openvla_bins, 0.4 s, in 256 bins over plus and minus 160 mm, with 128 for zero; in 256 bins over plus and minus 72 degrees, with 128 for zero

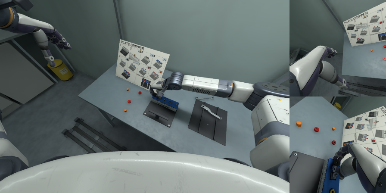R 72 -13 675, 1 58 82, -73 -55 40, 17, tips 14 30 124, 24 61 125, 7 62 125, -10 43 56, -22 42 51. L -331 -166 378, 0 58 82, -1 82 -58, 96, tips 15 12 123, 21 -106 124, 4 -106 125, -13 -107 122, -28 -104 102. Camera 626, 0 -58 -82

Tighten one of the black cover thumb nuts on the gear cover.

129 127 129 129 160 175 6 128 128 128 128 128 128 128 128 128 128 128 128 128 128 128 128 128 128 128 128 128 255 128 128 128 128 128 128 128 128 128 128 128 128 128 128 128
